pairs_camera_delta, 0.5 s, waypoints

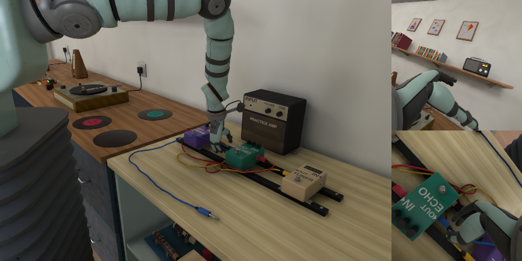R 109 50 976, 53 47 71, -53 83 -16, 23, tips 13 22 104, 18 57 105, 3 57 105. L -577 -372 1035, 98 8 19, 7 73 -68, 81, tips 13 10 103, 18 -89 104, 3 -89 105. Camera 1234, 0 -92 -39

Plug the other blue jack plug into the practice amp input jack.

R: position x=-34 y=-12 z=-89 rotation rx=-5.6 ry=-2.9 rz=+3.2 grip=-1 thumb thumb_x=+0 thumb_y=+0 thumb_z=+0 index index_x=+0 index_y=+1 index_z=+0 middle middle_x=+0 middle_y=+0 middle_z=+0 | L: position x=-1 y=+0 z=-1 rotation rx=+0.0 ry=+0.0 rz=+0.0
